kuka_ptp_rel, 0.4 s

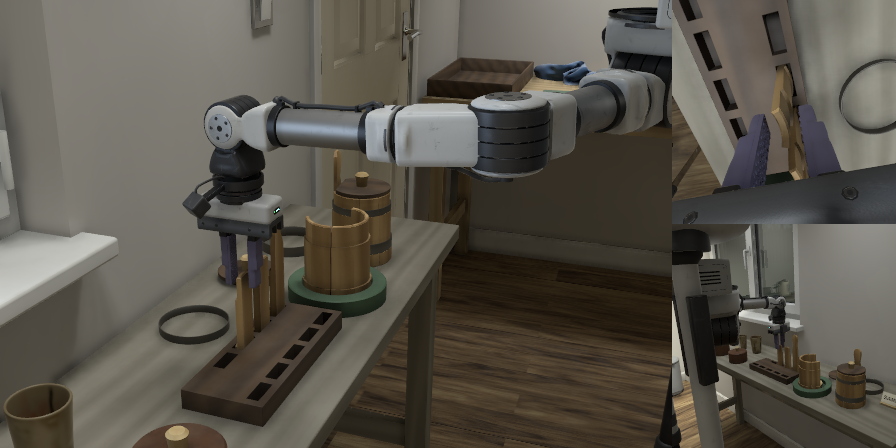R joints -73 90 93 80 -91 -87 82, 741 320 136, 0 0 -100, 100 1 0, 26. Torso joints 643. Base. Camera 229 1261 613, 34 -87 -35, -93 -37 0

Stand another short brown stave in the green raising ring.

PTP_REL {A1 -0.22, A2 -0.62, A3 0.28, A4 0.34, A5 0.75, A6 0.70, A7 -0.18}
